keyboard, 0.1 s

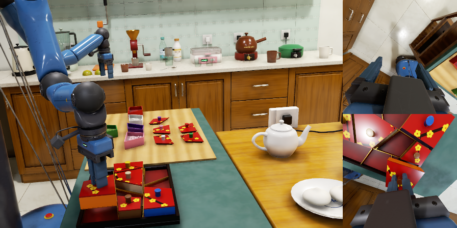R -207 423 788, 0 100 1, 67 0 -75, 16. L -385 363 1916, 0 100 0, 57 0 -82, 94. Base. Camera 531, -2 31 95, 100 5 0

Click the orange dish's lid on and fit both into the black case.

R> f1 s1 x16
